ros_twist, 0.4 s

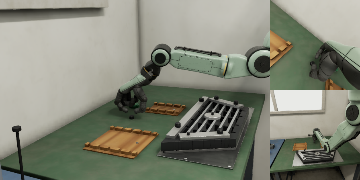R 774 77 23, 0 0 -100, 99 -12 0, 13, tips 22 33 129, 24 79 131, 8 52 89, -13 48 79. Base. Camera 387 1175 417, 31 -92 -25, -95 -31 -4

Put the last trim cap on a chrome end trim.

twist: {linear: {x: 0.001, y: 0.001, z: -0.045}, angular: {x: 0.01, y: -0.02, z: -0.02}}
gripper: {position: 0.013}
thumb: {thumb_x: 0.000, thumb_y: 0.000, thumb_z: 0.000}
index: {index_x: 0.000, index_y: 0.000, index_z: 0.000}
middle: {middle_x: 0.000, middle_y: 0.000, middle_z: 0.000}
ring: {ring_x: 0.000, ring_y: 0.000, ring_z: 0.000}
cmd_vel: {linear: {x: 0.000, y: 0.000}, angular: {z: 0.000}}
